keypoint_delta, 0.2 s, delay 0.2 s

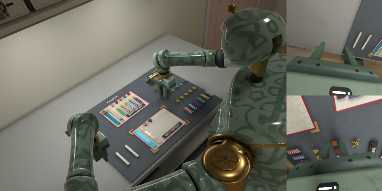R 31 865 944, 0 100 0, -69 1 72, 28. L -228 784 512, 0 100 0, 72 0 69, 60. Base. Camera 893, -6 67 74, 100 8 0

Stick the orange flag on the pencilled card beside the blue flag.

R500501500480500520518500479 L500500500 B500500500
